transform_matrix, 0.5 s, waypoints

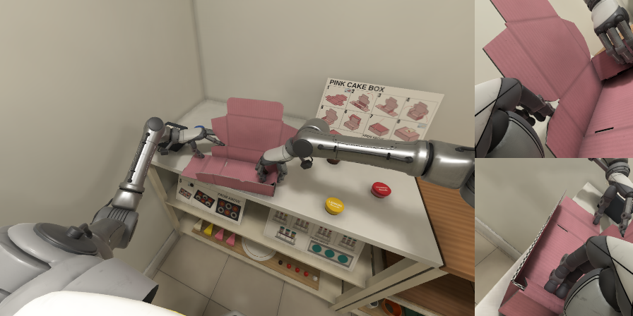R 586 107 909, 1 -8 -100, -9 99 -9, 35, tips 14 25 134, 25 75 135, 7 78 135, -11 76 131. L 636 393 906, 31 -44 -84, -56 64 -53, 94, tips 10 -1 134, 25 -109 136, 6 -113 135, -11 -113 131. Base. Head 25 43. Camera 128 36 1434, 66 30 -69, 42 -91 0
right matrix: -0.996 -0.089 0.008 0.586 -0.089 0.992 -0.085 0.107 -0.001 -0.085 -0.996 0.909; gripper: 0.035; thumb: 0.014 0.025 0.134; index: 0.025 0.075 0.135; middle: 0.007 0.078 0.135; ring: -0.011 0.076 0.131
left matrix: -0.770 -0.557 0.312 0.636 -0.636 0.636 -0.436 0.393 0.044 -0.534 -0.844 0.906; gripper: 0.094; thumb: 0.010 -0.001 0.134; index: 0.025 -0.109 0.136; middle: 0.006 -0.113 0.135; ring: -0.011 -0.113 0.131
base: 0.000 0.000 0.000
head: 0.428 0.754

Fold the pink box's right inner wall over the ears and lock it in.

right matrix: -0.996 -0.088 -0.004 0.587 -0.088 0.996 -0.021 0.104 0.006 -0.021 -1.000 0.906; gripper: 0.018; thumb: 0.018 0.054 0.125; index: 0.023 0.055 0.129; middle: 0.006 0.068 0.133; ring: -0.011 0.072 0.130
left matrix: -0.773 -0.549 0.318 0.636 -0.633 0.630 -0.450 0.392 0.046 -0.549 -0.835 0.898; gripper: 0.102; thumb: 0.009 0.005 0.134; index: 0.026 -0.113 0.135
head: 0.426 0.755
